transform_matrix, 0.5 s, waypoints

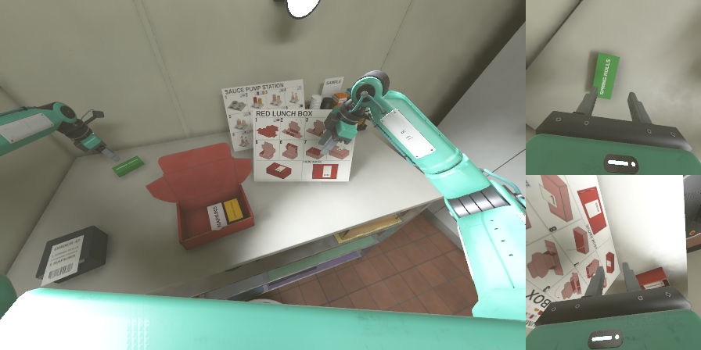R 618 -174 226, 12 28 -95, -99 -1 -13, 34. L 659 668 108, 19 -15 -97, -58 -82 1, 56. Base. Head 3 47. Camera 135 6 599, 67 4 -74, 5 -100 0
right matrix: 0.046 -0.992 0.118 0.618 -0.961 -0.012 0.275 -0.174 -0.272 -0.126 -0.954 0.226; gripper: 0.034
left matrix: 0.796 -0.575 0.189 0.659 -0.556 -0.818 -0.147 0.668 0.239 0.012 -0.971 0.108; gripper: 0.056
base: 0.000 0.000 0.000
head: 0.054 0.826

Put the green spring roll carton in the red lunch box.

right matrix: 0.046 -0.992 0.117 0.618 -0.961 -0.012 0.276 -0.174 -0.273 -0.125 -0.954 0.226; gripper: 0.035
left matrix: 0.772 -0.604 0.200 0.675 -0.584 -0.797 -0.154 0.675 0.252 0.003 -0.968 0.082
base: 0.000 0.000 0.001
